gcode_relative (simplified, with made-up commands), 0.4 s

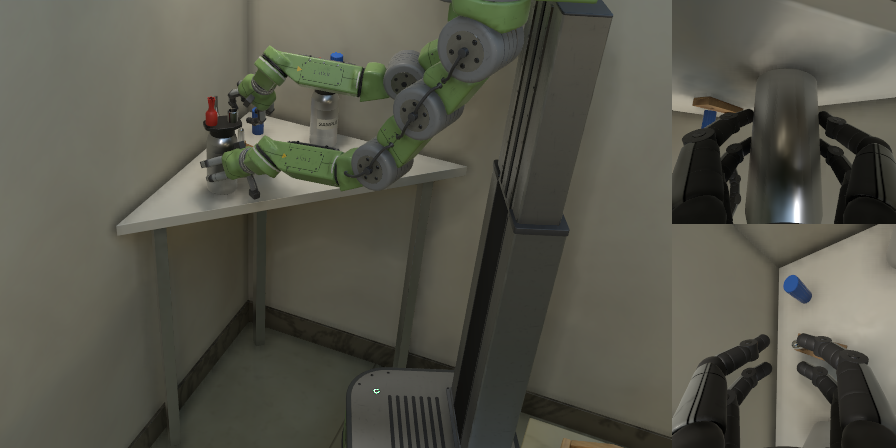R 530 -419 959, 31 -59 -75, -79 29 -55, 29, tips 18 -23 147, 18 23 147, -18 23 146, -18 -23 147. L 572 -248 885, 49 -69 -54, 82 58 0, 67, tips 18 43 146, 18 -40 147, -18 -40 147, -18 43 147. Base. Camera 359 1517 1942, -3 -82 -57, -100 0 6

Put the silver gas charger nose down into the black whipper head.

T1 G91 G1 X5.1 Y-4.8 Z-21.0 A-11.6 B26.5 C29.5 S29.3
T2 G91 G1 X0.0 Y0.0 Z0.0 A0.0 B0.0 C0.0 S51.9
